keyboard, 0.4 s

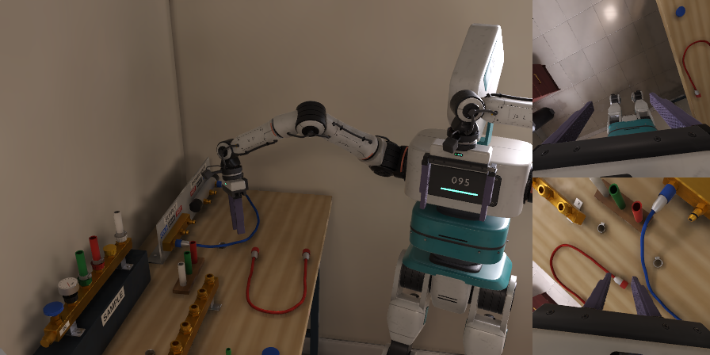R -112 898 1510, 8 97 -23, -31 25 92, 46. L 434 641 1145, 0 100 0, -88 0 47, 128. Camera 1010, -1 43 90, 100 3 0

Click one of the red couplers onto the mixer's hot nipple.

R> d113 f13 s12 i12 q37 l5 L> f1
